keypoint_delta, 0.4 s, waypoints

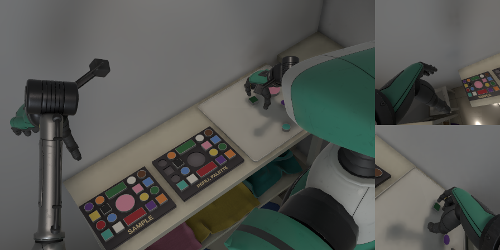R 156 1041 968, 0 100 0, -60 0 80, 42, tips 15 7 124, 15 86 125, 7 44 74, -10 40 66, -22 39 59. L -294 627 506, 0 100 0, 74 0 -67, 96, tips 15 12 123, 21 -106 124, 4 -106 125, -13 -107 122, -28 -104 102. Base. Camera 1096, -5 77 64, 100 7 0

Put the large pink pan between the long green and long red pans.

R555504577500500500500500500t500500500i500500500m500500500r500500499l500500500 L500500500 B500500500
